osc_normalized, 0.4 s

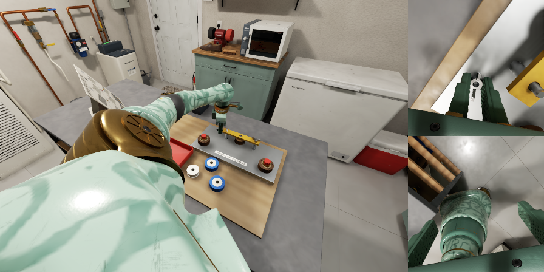R 374 -172 163, 0 0 -100, 0 -100 0, 110. L 442 612 30, 1 -1 -100, -55 -84 0, 16. Base. Head 64 42. Camera 85 75 574, 32 66 -67, 90 -44 0

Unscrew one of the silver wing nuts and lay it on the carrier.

[0.000, 0.000, 0.000, 0.000, 0.000, 0.000, -1.00, 0.000, 0.000, 0.000, 0.000, 0.000, 0.000, 0.50, 0.000, 0.000, 0.000, 0.000, 0.000]
